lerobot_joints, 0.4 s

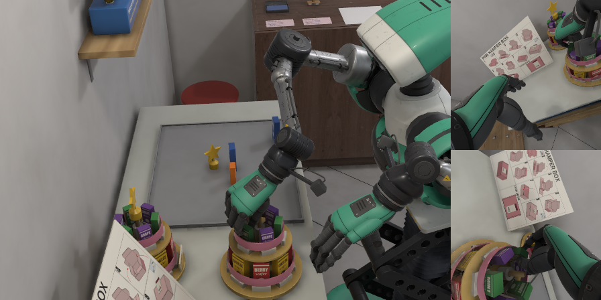R joints 125 -3 -102 86 73 -70 59, 509 169 159, 17 -22 -96, 85 52 4, 5, tips 19 32 125, 19 60 125, 6 44 74, -10 40 66, -21 39 60. L joints 101 112 -54 132 101 -83 24, 352 382 260, 0 0 -100, -100 0 0, 96, tips 15 12 123, 21 -106 124, 4 -106 125, -13 -107 122, -28 -104 102. Torso joints 190. Base. Camera 632 1090 1009, -8 -82 -57, -99 14 -6
{"right_j1.pos": 124.9, "right_j2.pos": -3.3, "right_j3.pos": -102.0, "right_j4.pos": 85.6, "right_j5.pos": 72.8, "right_j6.pos": -70.4, "right_j7.pos": 59.2, "right_grip.pos": 5, "right_thumb_x.pos": 19.2, "right_thumb_y.pos": 32.1, "right_thumb_z.pos": 124.9, "right_index_x.pos": 18.7, "right_index_y.pos": 60.3, "right_index_z.pos": 124.8, "right_middle_x.pos": 6.3, "right_middle_y.pos": 43.5, "right_middle_z.pos": 74.1, "right_ring_x.pos": -9.6, "right_ring_y.pos": 40.3, "right_ring_z.pos": 66.3, "right_little_x.pos": -21.2, "right_little_y.pos": 39.1, "right_little_z.pos": 60.1, "left_j1.pos": 101.3, "left_j2.pos": 112.2, "left_j3.pos": -53.8, "left_j4.pos": 132.3, "left_j5.pos": 100.6, "left_j6.pos": -82.6, "left_j7.pos": 23.5, "left_grip.pos": 100, "left_thumb_x.pos": 15.1, "left_thumb_y.pos": 12.0, "left_thumb_z.pos": 123.1, "left_index_x.pos": 21.1, "left_index_y.pos": -105.7, "left_index_z.pos": 124.2, "left_middle_x.pos": 4.0, "left_middle_y.pos": -106.2, "left_middle_z.pos": 125.3, "left_ring_x.pos": -12.5, "left_ring_y.pos": -106.9, "left_ring_z.pos": 121.5, "left_little_x.pos": -28.1, "left_little_y.pos": -104.4, "left_little_z.pos": 102.2, "t1.pos": 190.1, "forward.pos": 0.0, "left.pos": 0.0, "turn_left.pos": 0.0}

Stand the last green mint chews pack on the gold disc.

{"right_j1.pos": 119.6, "right_j2.pos": -5.0, "right_j3.pos": -97.4, "right_j4.pos": 82.9, "right_j5.pos": 67.2, "right_j6.pos": -80.6, "right_j7.pos": 64.5, "right_grip.pos": 0, "right_thumb_x.pos": 19.4, "right_thumb_y.pos": 35.3, "right_thumb_z.pos": 124.1, "right_index_x.pos": 18.8, "right_index_y.pos": 56.9, "right_index_z.pos": 123.8, "right_middle_x.pos": 6.3, "right_middle_y.pos": 43.5, "right_middle_z.pos": 73.5, "right_ring_x.pos": -9.7, "right_ring_y.pos": 40.3, "right_ring_z.pos": 66.3, "right_little_x.pos": -21.0, "right_little_y.pos": 39.1, "right_little_z.pos": 60.2, "left_j1.pos": 101.2, "left_j2.pos": 112.2, "left_j3.pos": -53.9, "left_j4.pos": 132.3, "left_j5.pos": 100.6, "left_j6.pos": -82.5, "left_j7.pos": 23.5, "left_grip.pos": 100, "left_thumb_x.pos": 15.1, "left_thumb_y.pos": 12.0, "left_thumb_z.pos": 123.1, "left_index_x.pos": 21.1, "left_index_y.pos": -105.7, "left_index_z.pos": 124.2, "left_middle_x.pos": 4.0, "left_middle_y.pos": -106.2, "left_middle_z.pos": 125.3, "left_ring_x.pos": -12.5, "left_ring_y.pos": -106.9, "left_ring_z.pos": 121.5, "left_little_x.pos": -28.1, "left_little_y.pos": -104.4, "left_little_z.pos": 102.2, "t1.pos": 190.1, "forward.pos": 0.0, "left.pos": 0.1, "turn_left.pos": 0.0}
